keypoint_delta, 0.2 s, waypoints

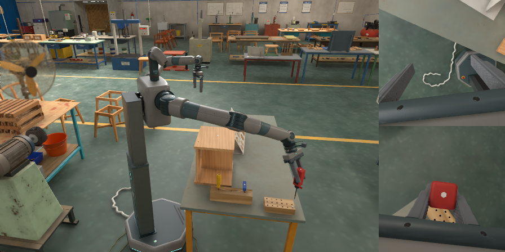R 633 944 1228, 31 86 -41, -80 0 -60, 42. L 69 731 2272, 0 100 0, 37 0 -93, 128. Base. Camera 1220, -1 44 90, 100 1 0

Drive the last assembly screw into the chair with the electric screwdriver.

R500505500493501495508501506 L500500501500500499500501499 B500500500
